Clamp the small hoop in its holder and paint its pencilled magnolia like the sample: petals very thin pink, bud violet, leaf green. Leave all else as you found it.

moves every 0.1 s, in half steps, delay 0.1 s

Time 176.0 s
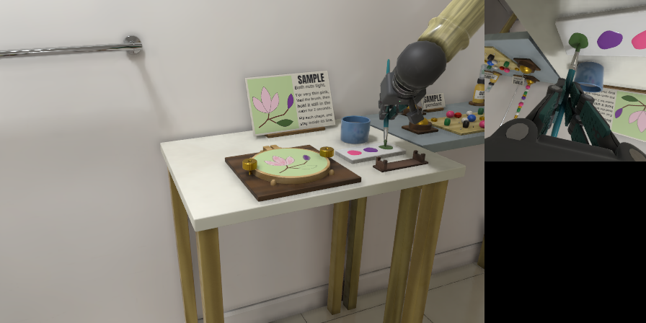C522 R591560483509557581401500511011e671445456

R500500500
hold
hold
hold
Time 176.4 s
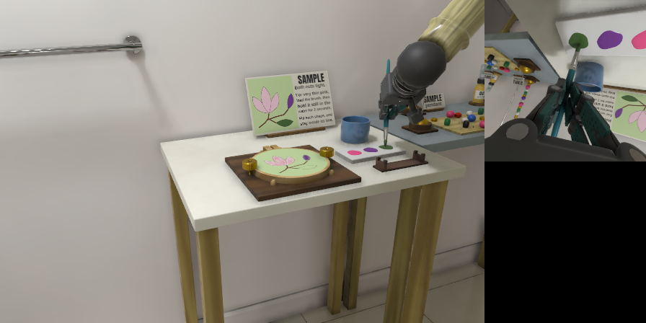C522 R591560483509558581401500511011e671445456

hold
hold
hold
hold
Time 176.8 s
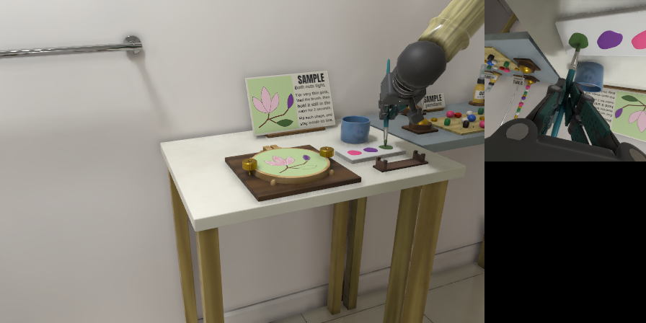C522 R591560483509558581401500511011e671445456

R500502500
hold
R500500500
hold
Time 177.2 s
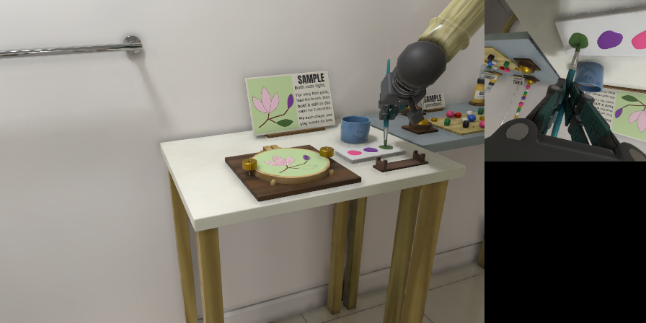C522 R591560483509558581401500511011e671445456

hold
hold
R499476497
R494452494501502498500
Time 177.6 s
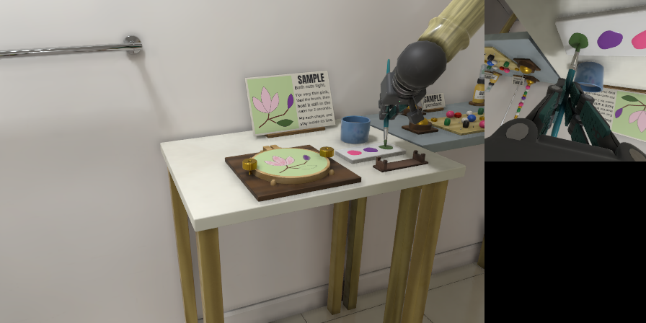C522 R591558483509558581401500511011e672444455

R468446476500512500500
R436458454497522501500e409468499
R412480440495528501500e369478505
R405494433495530501500e348486504
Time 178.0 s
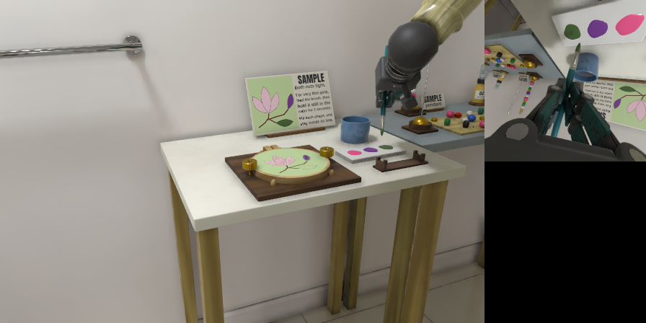C522 R579550475519559578403500524011e656437454

R407502430495530501500e347494498
R405502429496530502500e357502493
R404502428496530502500
R405502429495530501500
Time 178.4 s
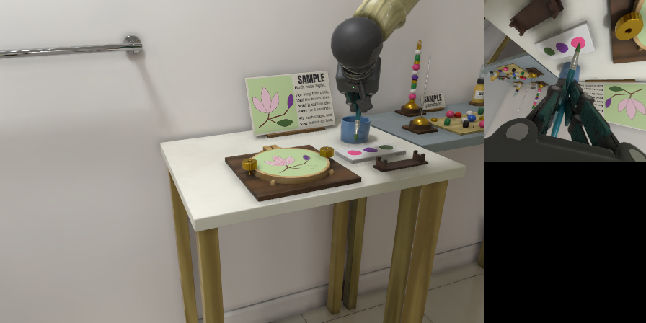C522 R560550460535561570411500545011e624436453

R410504432493530503500
R419508437495526504500
R448522459497518501500
R475532480
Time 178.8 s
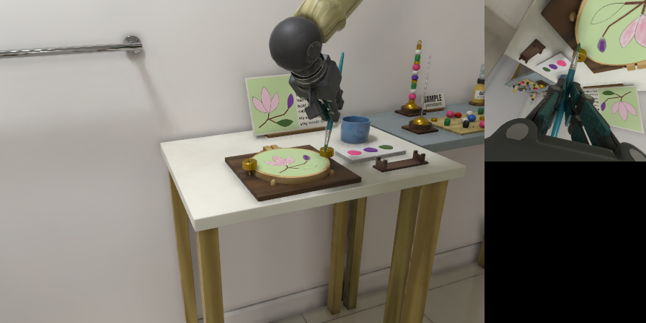C522 R543552448547564561421500561011e603440448

R493522496499502502500e487520506
R500506500
hold
hold
